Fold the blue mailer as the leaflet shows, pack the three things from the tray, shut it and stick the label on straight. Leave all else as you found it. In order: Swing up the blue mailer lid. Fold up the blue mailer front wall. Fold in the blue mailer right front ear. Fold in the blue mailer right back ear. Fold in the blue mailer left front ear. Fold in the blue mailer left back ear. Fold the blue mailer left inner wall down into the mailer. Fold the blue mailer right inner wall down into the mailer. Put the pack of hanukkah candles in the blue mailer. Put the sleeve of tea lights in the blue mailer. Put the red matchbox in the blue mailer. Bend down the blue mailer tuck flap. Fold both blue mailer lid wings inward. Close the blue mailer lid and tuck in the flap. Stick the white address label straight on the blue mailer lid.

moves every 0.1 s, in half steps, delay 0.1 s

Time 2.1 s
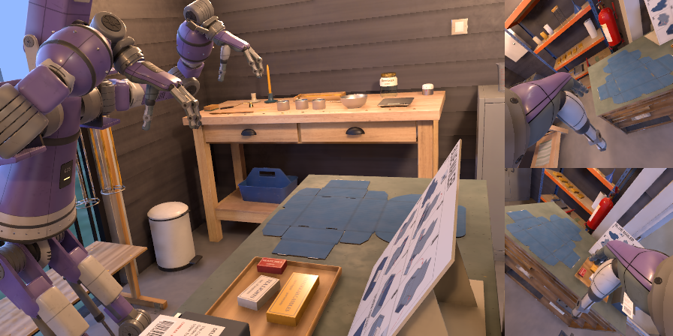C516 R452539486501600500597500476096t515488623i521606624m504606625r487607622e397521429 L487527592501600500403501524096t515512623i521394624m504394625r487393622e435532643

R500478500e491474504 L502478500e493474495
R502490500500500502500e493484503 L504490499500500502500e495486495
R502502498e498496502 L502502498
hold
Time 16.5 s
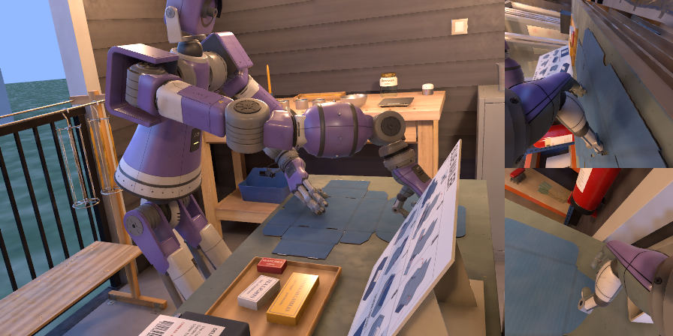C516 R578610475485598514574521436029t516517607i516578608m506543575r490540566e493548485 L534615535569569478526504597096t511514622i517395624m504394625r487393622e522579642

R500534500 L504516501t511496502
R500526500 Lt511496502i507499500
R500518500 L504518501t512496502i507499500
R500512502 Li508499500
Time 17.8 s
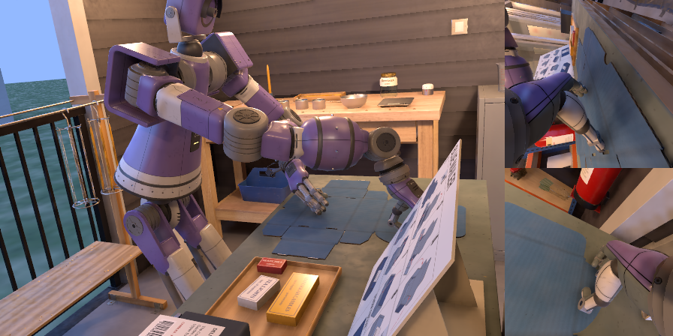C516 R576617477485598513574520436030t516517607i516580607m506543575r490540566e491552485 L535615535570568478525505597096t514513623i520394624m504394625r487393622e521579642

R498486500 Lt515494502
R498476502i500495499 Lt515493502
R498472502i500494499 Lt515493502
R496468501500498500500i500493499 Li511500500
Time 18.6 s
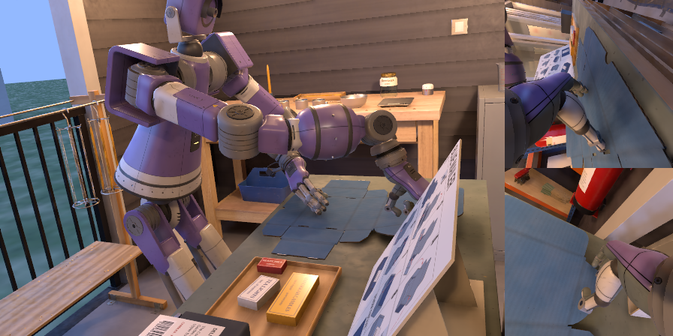C516 R574606477485598512577519439030t516516607i515581609m506543575r490540566e487547478 L535615535570568478525505597096t515513623i521394624m504394625r487393622e522579642

R495492503i501490497
Lt515491502
Ri501490497
R497500505i501490498
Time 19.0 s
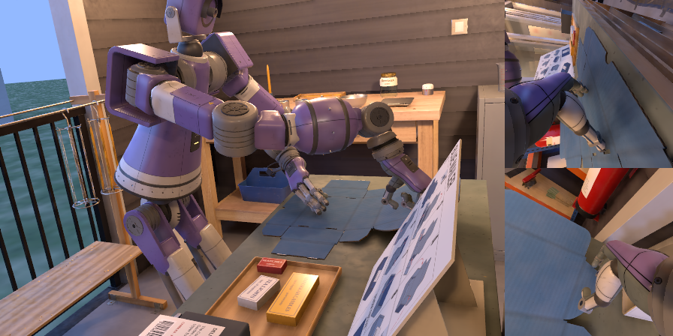C516 R574604477485598512578519441030t516516607i516580608m506543575r490540566e486546477 L535615535570568478525505597096t515513623i521394624m504394625r487393622e522579642

R491488506502492498500i501490498 Li509500500
R484474509502484498500i501489498 Lt515490503
R478466510502482498500
R478468510500482498500
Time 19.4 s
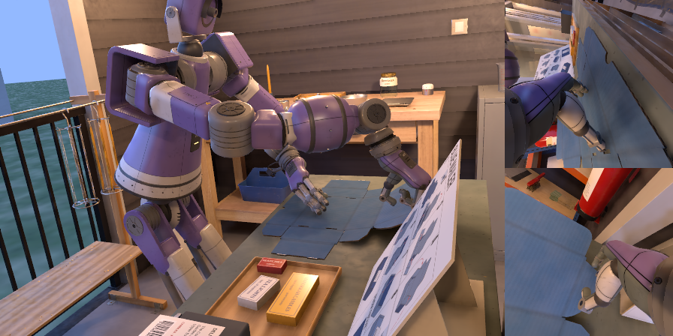C516 R572599478486598511582518446030t516516607i516580607m506543575r490540566e483545473 L535615535570568478526505597096t515513623i521394624m504394625r487393622e522579642

R484480507i501488498
R495496507502494500500
R499504506i501491498
Ri501493498 Lt516490503
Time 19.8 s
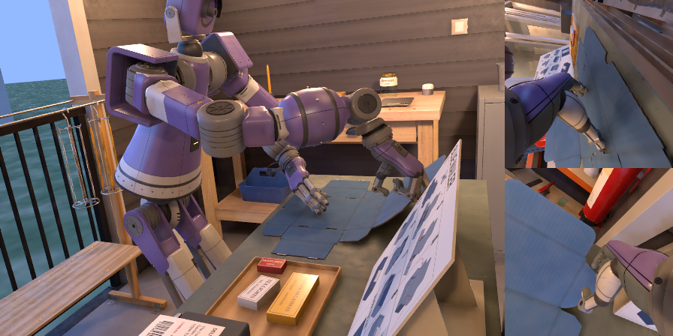C516 R569595478487599511586517451027t516516607i516575607m506543575r490540566e480544471 L535615535570568478525505597096t515513623i521394624m504394625r487393622e522579642

Ri501494498
Ri500495499
R492496509502490500500i500496499
R479480512502480498500
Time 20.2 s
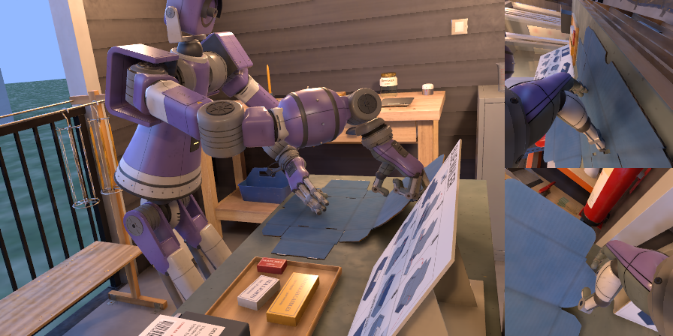C516 R569595478487599511586517451027t516516607i516574606m506543575r490540566e480544470 L535615535570568478525505597096t515513623i521394624m504394625r487393622e522579642

R469468512503474496500i500499500
R466464506503476496500i499505502
R466466508503476496500i499506502 Lt516490502
R466468509503476496500i499505501
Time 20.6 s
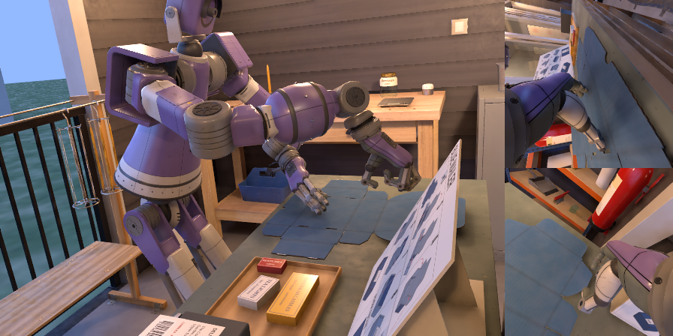C516 R563588481488599510593515467027t516516607i516574607m506543575r490540566e472543464 L535615535570568479525504597096t515512623i521393624m504394625r487393622e522579642

R474478507502482498500
R489490502e487488491 Li508501500
hold
Li508502501
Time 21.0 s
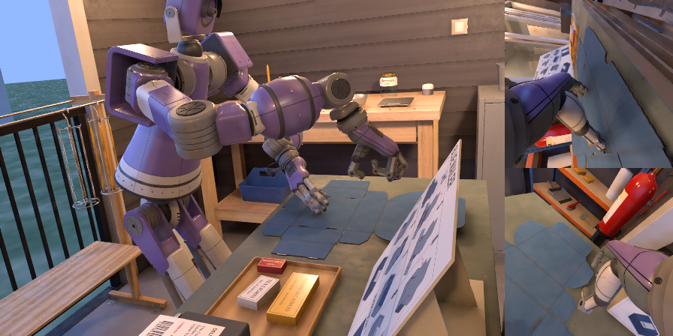C516 R558584482488599509596514477029t516516607i516578608m506543575r490540566e468540462 L535615535570568478525504597096t515513623i521393624m504394625r487393622e522579642

hold
hold
Li508503501
R503504496
Lt516489503
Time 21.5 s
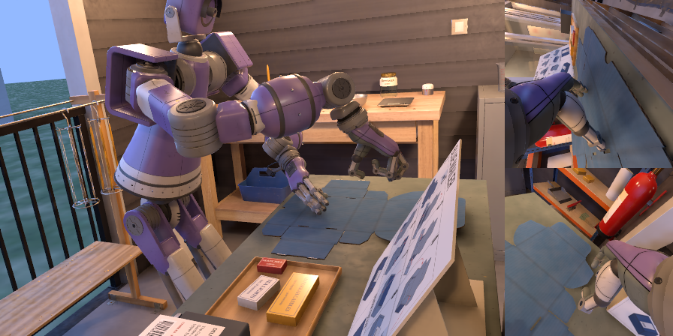C516 R558584482488599510596514477029t516516607i516578608m506543575r490540566e469541462 L535615535570568478526504597096t515513623i521393624m504394625r487393622e522579642

R503504496
Lt516488503i508503501
hold
R507508495500502500500
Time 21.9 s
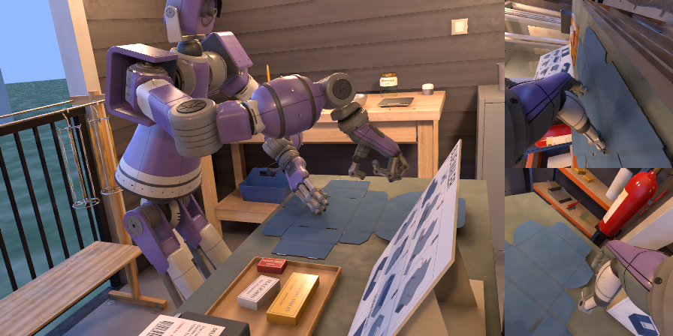C516 R558585482488599510596514477029t516516607i516578608m506543575r490540566e469541462 L535615535570568478526505597096t515513623i521393624m504394625r487393622e522579642

R527528487500516502500 Li508504501
R547550479499530506500
R558560475498536508500 Li507504501
R560560473496538507500 Li507506502
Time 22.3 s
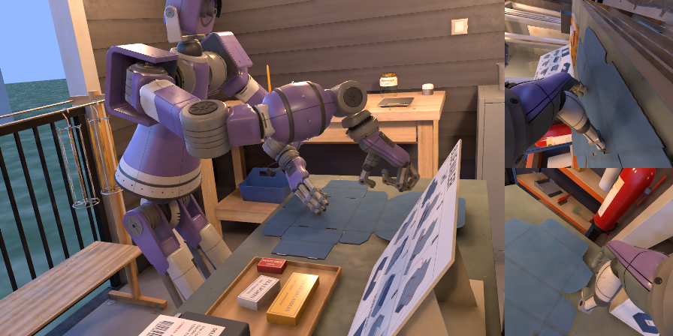C516 R566593479486598512590517461029t516516607i516578608m506543575r490540566e477543468 L535615535570568478526505597096t515513623i521393623m504394625r487393622e522579642

R560560473497538505500 Li507508503
R556560474497536505500 Li507510503
R545562478497530505500
R533558486495520503500 Lt516487503i506510503
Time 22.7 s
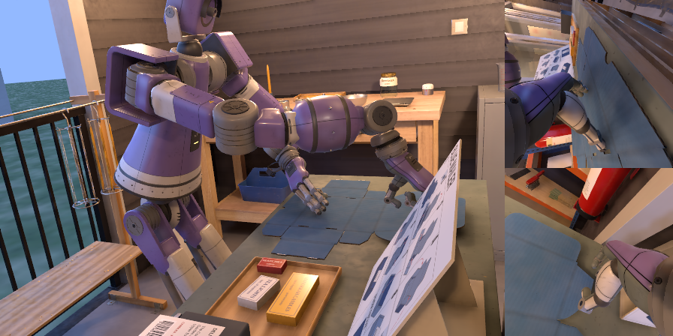C516 R577605474484598514577521440029t516516607i516578608m506543575r490540566e490546481 L535615535570568478526505596096t515513623i521394624m504394625r487393622e522579642

R518550491498510500500 Li506511503
R507542495 Li506512503
R501538496 Lt516486503i506513503
R500536502 Li506514503
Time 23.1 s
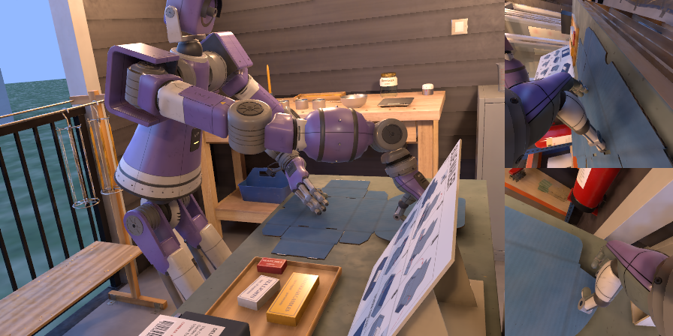C516 R578614473485598514574521436029t516516607i516578608m506543575r490540566e494549488 L535615535570568478526505596096t515514622i521395624m504394625r487393622e522579642

R494526511
R487516516 Lt516484504i506515504
R482510517 Li506514504
R484504517e481502474 Lt516483504i505515504
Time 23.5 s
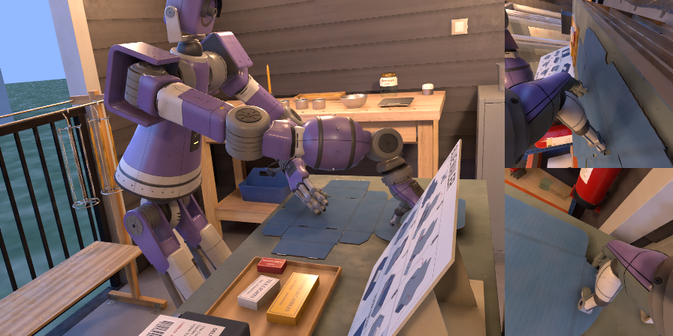C516 R576618476485598514574520436029t516516607i516578607m506543575r490540566e491552485 L535615535570568477526505596096t515514622i521395624m504394625r487393622e522579642

R485490513 Li506514503
R488472508500498500500 Lt516483504
R491454504500494500500 Lt516482504i506514503
R491448504500492500500m500500499
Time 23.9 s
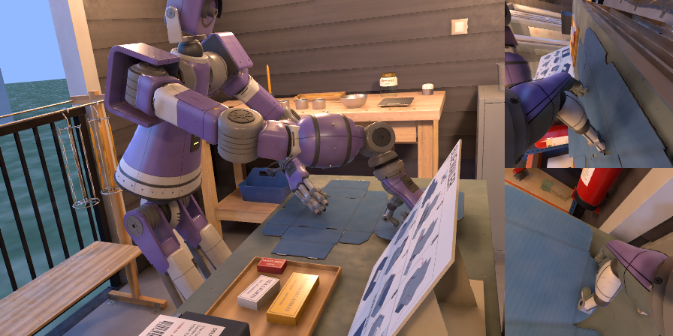C516 R573612478485598513575520437030t516516607i516579608m506543575r490540566e487550480 L535615535570568477526505596096t515514622i521395624m504394625r487393622e522579642

R487446504502484498500i500498499
R483446503503476496500i500497499
R479448504501472494500
R474450507501474494500
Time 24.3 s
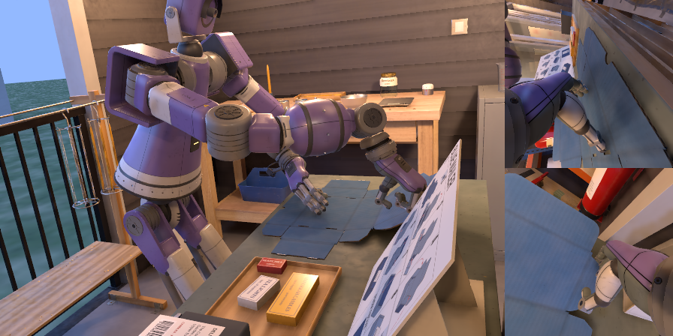C516 R570601479486598511584518449029t516516607i516578608m506543574r490540566e481546472 L535615535570568478526505596096t515514622i521395624m504394625r487393622e522579642

R470452508503474496500 Lt516482504
R470452508503474496500
R467456510503476496500i500497499m499500501
R465460511503478496500e463480470
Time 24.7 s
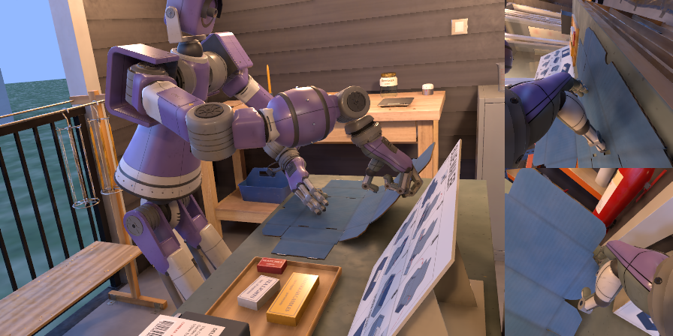C516 R563591481488599510593515466029t516516607i516578608m506543574r490540566e473544465 L535615535570568478526505596096t515514622i521395624m504394625r487393622e522579642

R461462513503478496500
R463466513502478498500m501500500
R478482506i500498499m501500500
R494494501502496500500
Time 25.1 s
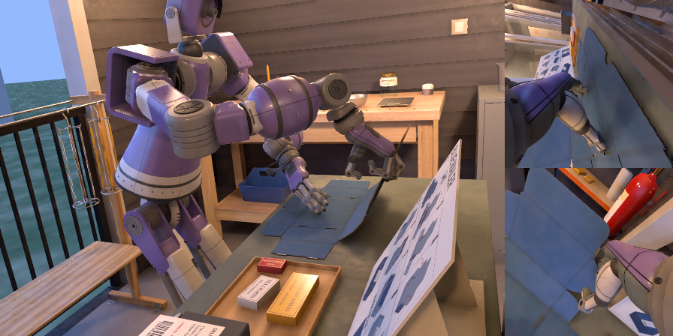C516 R556584484488599509597513479029t516517607i516577608m506543575r490540566e467541461 L535615535570568478526505596096t515514622i521395624m504394625r487393622e522579642

hold
R502502498
Rt501505499i500499500
R507504497500506502500t501506499i500499500
R511504498499510504500i500500501
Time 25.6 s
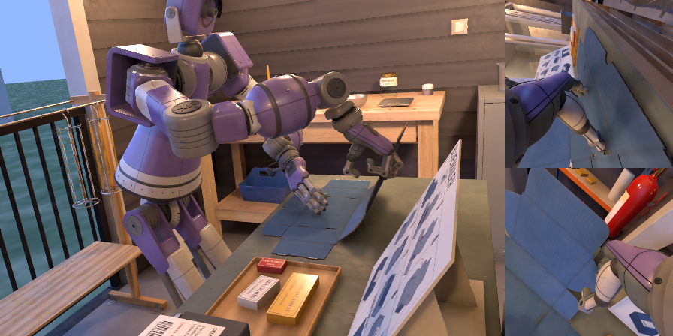C516 R556584484488599510597514478026t516519607i516577608m506543575r490540566e467541461 L535615535570568478526505596096t515514622i521395624m504394625r487393622e522579642

R511506498499512504500i500499500
R511506496501512504500i500501500 Li506515504
R511506496501512504500t500501500
R511506496499512504500t500497500i500499500
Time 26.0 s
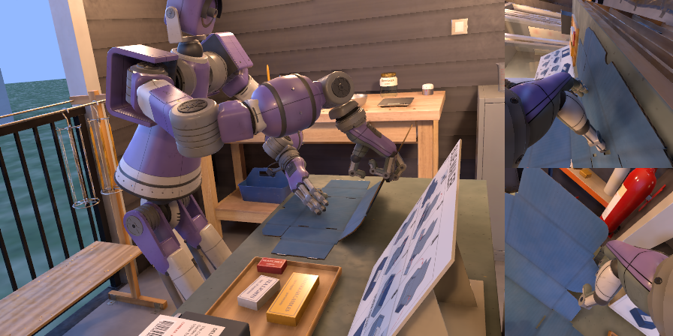C516 R558585484486598511594517470023t517523606i516579608m506543575r490540566e470541463 L535615535570568478526505596096t515514622i521395624m504394625r487393622e522579642

R511506496499512504500t500501500i501494499m500500498r500500498
R511504496499512504500t500506498i501489497m500500497r500500497
R511504496499512504500t501510497i502488496m500500497r500500497
R511506498499510504500i501492497m500500497r500500497
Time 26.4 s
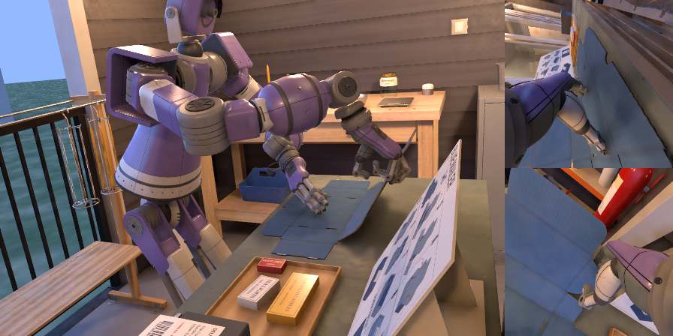C516 R560586483484598512590520462017t516526605i517572607m506543572r490540564e474541465 L535615535570568478526505596096t515514622i521395624m504394625r487393622e522579642

Rt501508498i501492497m500500497r500500497
Rt501506499i501493498m500500497r500500497
R502500498500502500500t501505500i501494499m500500497r500500497
Rt501505499i501494499m500500497r500501497
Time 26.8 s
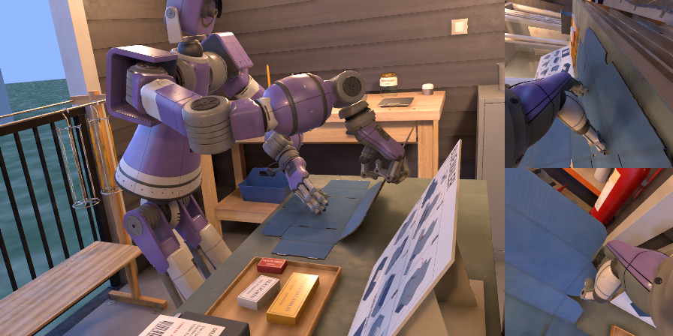C516 R560586483483598512589521459003t518535603i518564604m506544569r490540560e475541465 L535615535570568478526505596096t515514622i521395624m504394625r487393622e522579642

Rt501505499i501494499m500500497
R500502500t500505499i501493499m500500497r500501498
Rt500505499i501494499m500500497r500501498
Rt500505499i501494499m500501498r500501499
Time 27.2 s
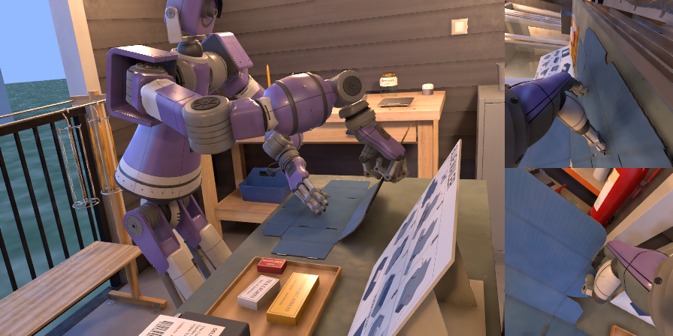C516 R561586483483598513588521458000t519541602i519558604m507544565r490542557e475541465 L535615535570568478526505596096t515514622i521395624m504394625r487393622e522579642

Rt500505499i501494499r500501499
Rt500505498i501493498m500501499
Rt500506497i501492497
Rt500507497i501491496
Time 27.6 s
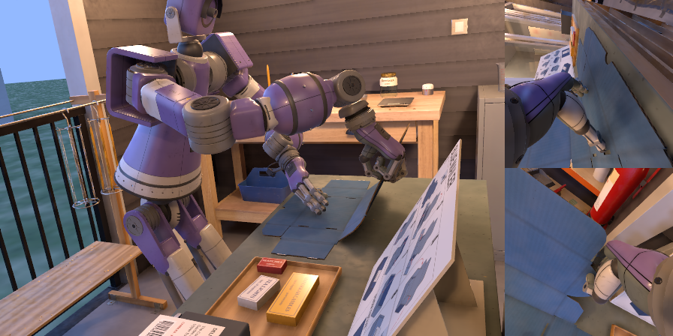C516 R561586483483598513588521458000t518542603i519558606m506545563r490543556e475540465 L535615535570568478526505596096t515514622i521395624m504394625r487393622e522579642

R498502500502500498500
R480492506508500489500
R458480516515502476500t501508496i502490495
R442474523519504467500
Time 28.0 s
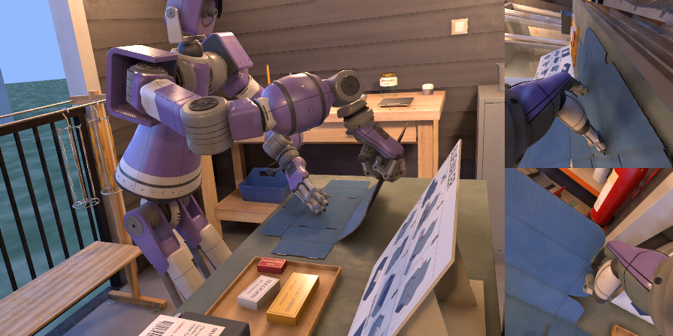C516 R559585484486598515589519458000t518543604i519557606m506545563r490543556e472541464 L535615535570568478526505596096t515514622i521395624m504394625r487393622e522579642

R438476526521504467500
R437482528521502467500e394506467
R437488528519500465500e393502475
R440496527519498465500e392500481
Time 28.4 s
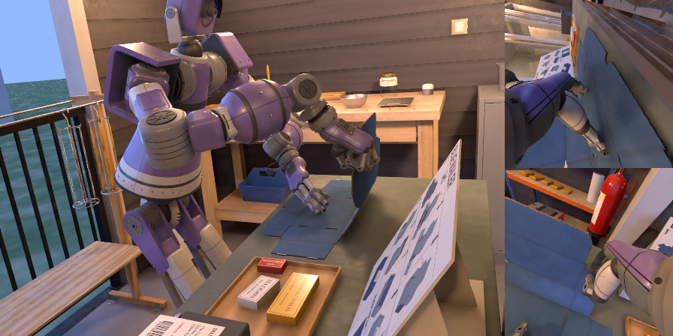C516 R546579490512595529591501458000t518542605i519557606m506545562r490543556e447543455 L535615535570568478526505596096t515514622i521395624m504394625r487393622e522579642

R442502527517498465500
R444508526517496465500
R444512526517496465500 Lt516483504
R448518524517494465500
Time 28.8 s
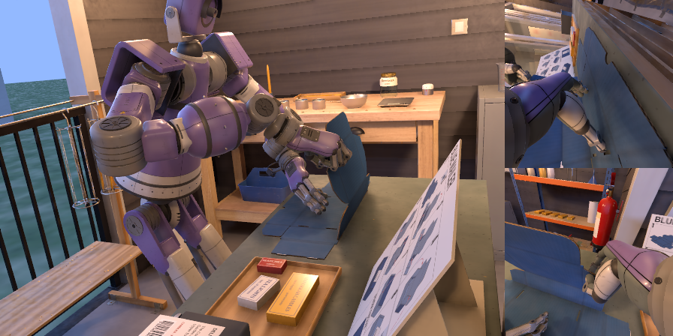C516 R535579496535584540589483458000t519542605i519557606m506545562r490543556e426543453 L535615535570568478526505596096t515514622i521395624m504394625r487393622e522579642

R451522523515492464500
R455524522514492468500
R461524521512492470500
R463528521509490475500t501510493i502491496
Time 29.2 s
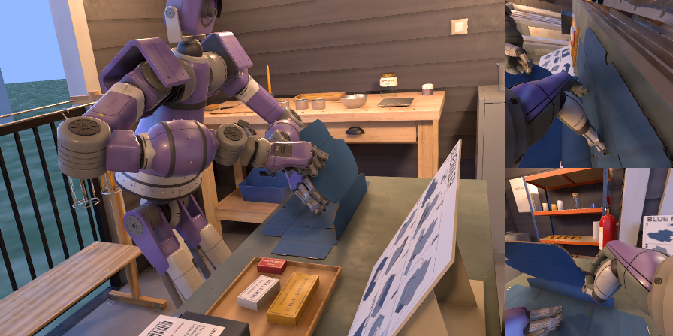C516 R526582501552569550585466459000t519541606i519557606m506545562r490543555e412545456 L535615535570568478526505596096t515514622i521395624m504394625r487393622e522579642

R459536522506492481500e446548534 Lt516482504
R458542524503496484500e442562548
R464540519501498486500e442568556
R480526510e461546541
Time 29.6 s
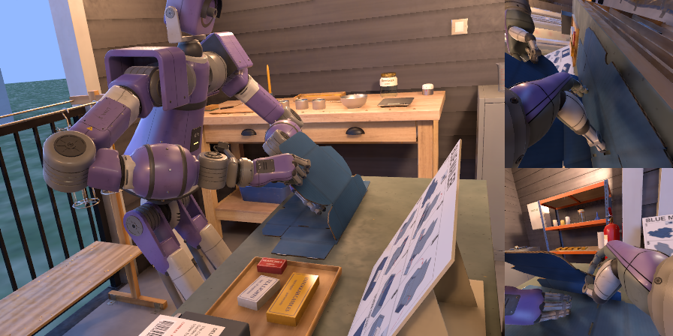C516 R517588505559560554581455462000t518540606i520557606m506545562r490543555e400555465 L535615535570568478526505596096t515514622i521395624m504394625r487393622e522579642

R495512503t502512491i500492497e487520516
Re499506504
hold
Li507514503
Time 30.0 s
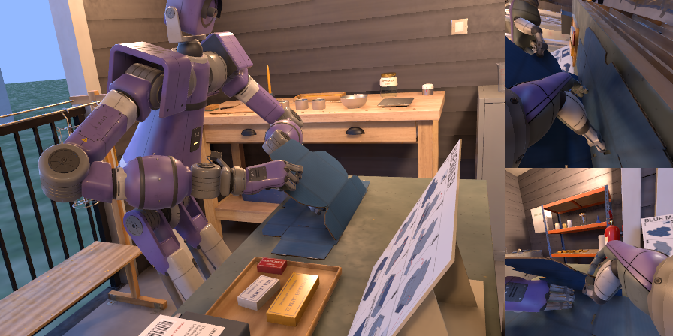C516 R515589506560559554580453462000t517540606i519557606m506545562r490543555e398558467 L535615535570568478526505596096t515514622i521395624m504394625r487393622e522579642

R496510501
R487514504500500502500
R502502500501500506500
R527480489502502513500
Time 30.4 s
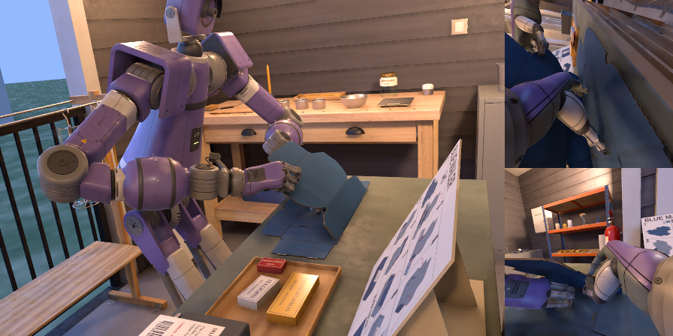C516 R514591507560560554580453462000t517539606i519557606m506545562r490543555e398557466 L535615535570568478526505596096t515514622i521395624m504394625r487393622e522579642

R543468480501504516500
R545470476498506520500t503513491i501493499e562442455 Li506515504
R546474474496506522500e553462470
R543478476496504522500e547478479
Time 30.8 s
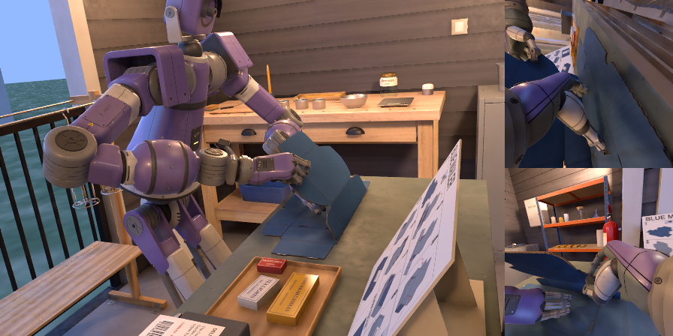C516 R521584503554566551584462460000t518540606i520556606m506545562r490543555e410545457 L535615535570568478526505596096t515514623i521395624m504394625r487393622e522579642

R548482475493506525500
R550486473488506530500
R552490474485506536500
R552492474486506538500
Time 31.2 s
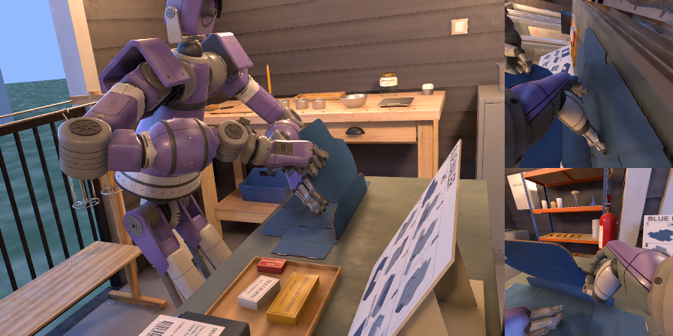C516 R530580499543578545588475459000t518541605i520556607m506545562r490543555e422543454 L535615535570568478526505596096t515514623i521395624m504394625r487393622e522579642

R552496476486506538500
R552500474484504538500i501492496
R552506476483502535500
R554508474483500535500 Li507514503
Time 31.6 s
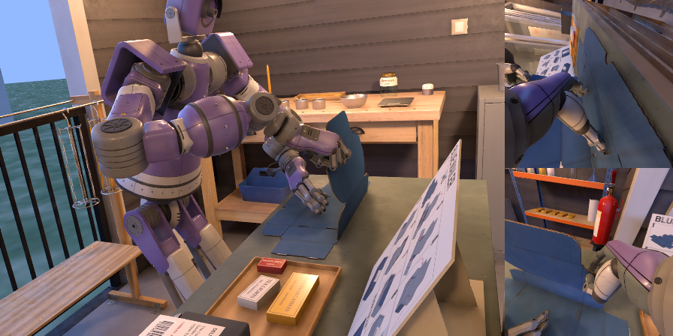C516 R540578494523591535590493458000t519543604i520557607m506545562r490543556e441545454 L535615535570568478526505596096t515514623i521395624m504394625r487393622e522579642

R554510474482500537500t501509495 Lt517483504
R552512474483500535500
R536508483489500524500e564484517
hold
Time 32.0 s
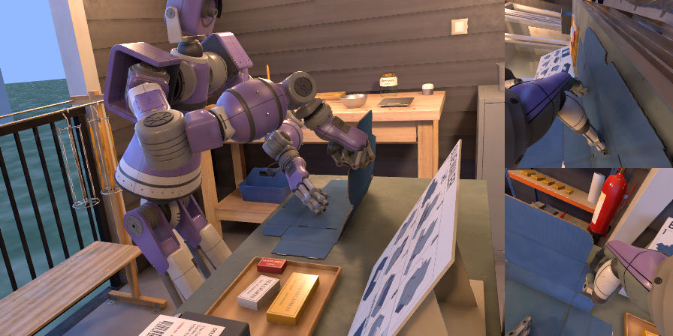C516 R549579489500597524590510458000t519543603i520557607m506545562r490543556e459543458 L535615535570568478526505596096t515514623i521395624m504394625r487393622e522579642

R503504496498500502500i500490495 Li506515504
Lt516482504
R501504496
Rt502508496i502491495
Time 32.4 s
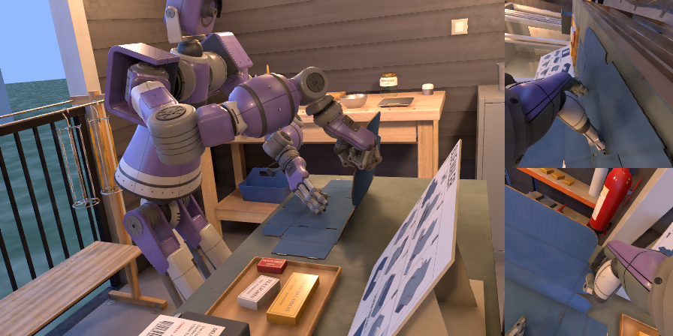C516 R550579489498597522590511458000t519543604i519557608m506545562r490543556e460542458 L535615535570568478526505596096t515513623i521395624m504394625r487393622e522579642

Rt501503498i501496498 Lt516482504
R501502494t500499500i500501500 Lt516481504
R501500496
R503498496t499498500i499502500
R503496495t500497500i500502500
R500494490500498500500t500494501i500505500m500500501
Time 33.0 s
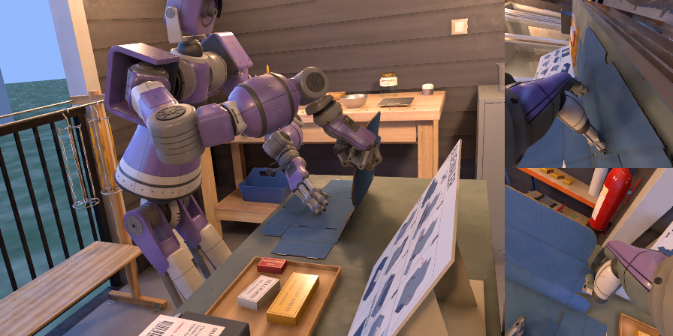C516 R550579488498598522590511458000t519541604i518559608m506545562r490543556e460542458 L535615535570568478526505596096t515513623i521395624m504394625r487393622e522579642

R492484470494486501500t499488502i499509500m500499505r500498505 Lt516480504
R482470447489472502500t498483502i498513500m500498507r500499505
R477462432487464502500t497482502i498515500m500498507r500499505
R475462430486464499500i499510499m500500506r500499506
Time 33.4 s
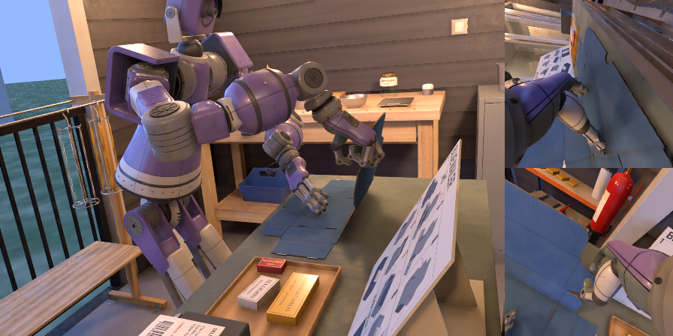C516 R547574481495598517595510469016t517526606i517571608m506543568r490541560e455538455 L535615535570568478526505596096t515513623i521395624m504394625r487393622e522579642

R483474452490476500500t499493501i500504500m500501504 Lt516479504
R494490480496490501500m500501503
R501502496
Rr500500501
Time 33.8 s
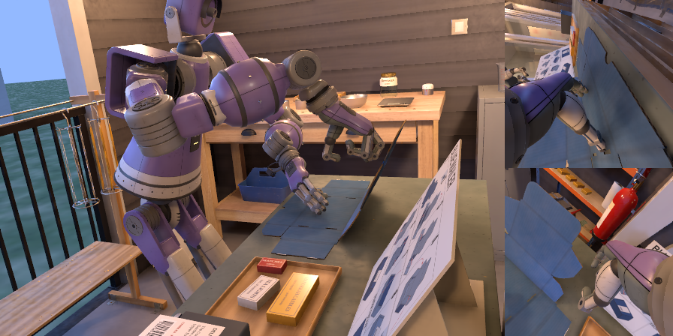C516 R544570473493599510598508483029t516517607i516578608m506544574r490540565e452536454 L535615535570568478526505596096t515513623i521394624m504394625r487393622e522579642

R500506498500500500500 L502526502
R480526508496494497500 L521526498
R453554521493486493500 L549526491
R437572530492486490500 L572528488t515480504
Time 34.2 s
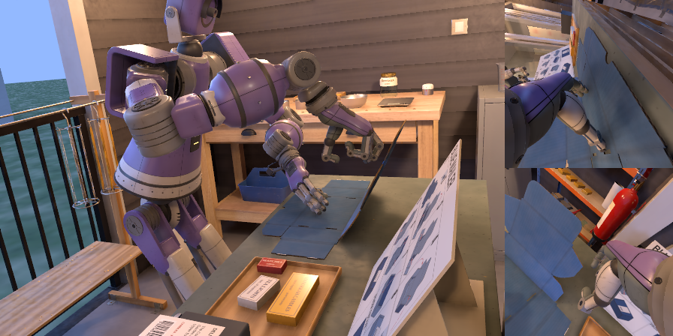C516 R541573474495600508599506486029t516517607i516578608m506544574r490540566e446538453 L536614534569568478526505596096t516513623i523394624m504394625r488393622e523578641

R440574533494488489500 L582530488i504515503
R453574544494492491500 L586530488
R464574558494496491500 L585530490t513484503i503514503
R484566570495498493500e497526505 L564516494505498505500t512486503
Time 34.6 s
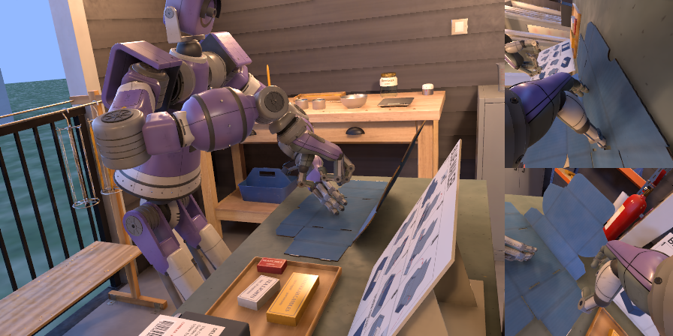C516 R528588482502600502600498493029t516517607i516578608m506544574r490540566e434542453 L550614531569569478526504596096t517508624i523395624m504394625r488393622e529574638

R499558575497502493500 L541498500506498509500t512488502i502514504
R511552580497506493500 L531486498506500520500t510491502i502512503
R515548580499510496500 L528482493509500528500t506495501i501508502
R517542579501510496500 L527482489510500533500t502499500i498494499e543440476
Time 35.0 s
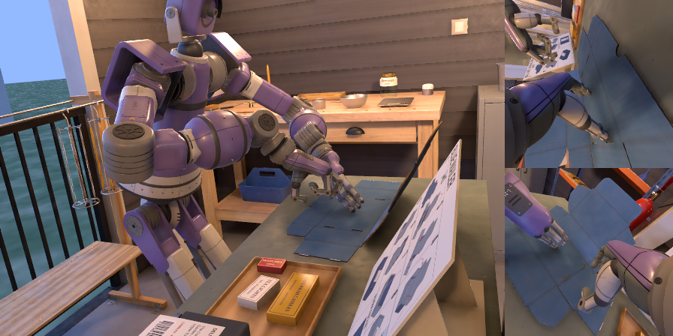C516 R528600498507600499599492490029t516517607i516578608m506544574r490540566e441552456 L557612530563576482525502597084t527500626i525408628m504394625r488393622e536566635

R516540583500508498500 L527486487511502535500t496505499i496487497e540440471
R516532585498506498500 L527490489511502537500t489511497i496488496
R517528589500506498500 L525494489509500536500t489511497
R517520589500504498500 L523496488509500534500t492508498
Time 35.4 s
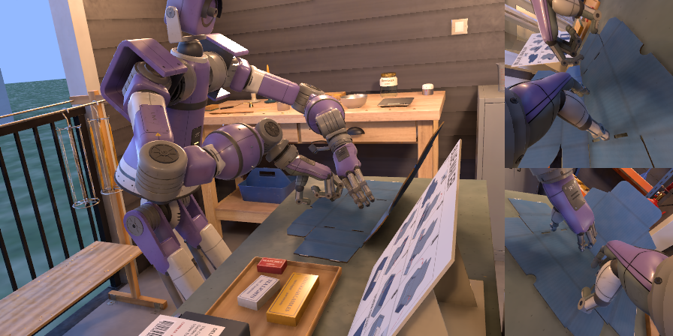C516 R532607515509600498598491485029t516517607i516578608m506544574r490540566e453564465 L562610528542590488525501597095t521506625i521398625m504394625r488393622e543556629

R519516589e564542556 L523498488511500535500i500496499
R519514589500502500500e566536558 L522498490511502537500
R519512587e561532563 L522498490511502537500
R513506560 L514498493507500524500
